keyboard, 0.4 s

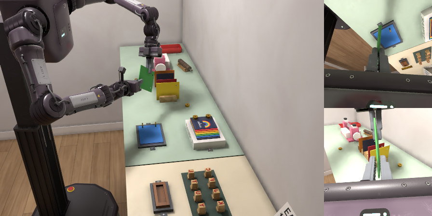R -121 675 1400, 46 18 87, 89 -15 -44, 9. L -76 664 1495, -8 89 -45, 89 -15 -44, 2. Base. Camera 913, -1 51 86, 100 2 0

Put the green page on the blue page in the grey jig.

R> x9 L> z26
